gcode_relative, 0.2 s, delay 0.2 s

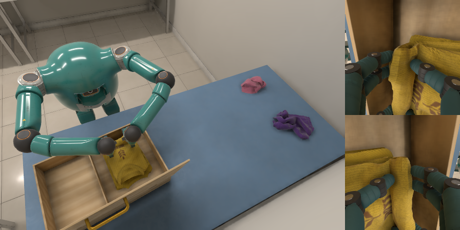R 443 -34 71, -47 -2 -88, -88 -2 47, 22, tips 0 -20 145, 12 19 147, -12 19 147. L 443 83 72, -47 -1 -88, 88 0 -47, 21, tips 0 20 145, 12 -18 147, -12 -18 146. Base. Camera 982 -9 1030, -48 32 -82, 49 87 5

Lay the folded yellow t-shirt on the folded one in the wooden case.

T1 G91 G1 X-1.7 Y-0.1 Z4.6 A0.0 B0.0 C0.0 S25.2
T2 G91 G1 X-2.0 Y0.1 Z5.2 A0.0 B0.0 C0.0 S25.1
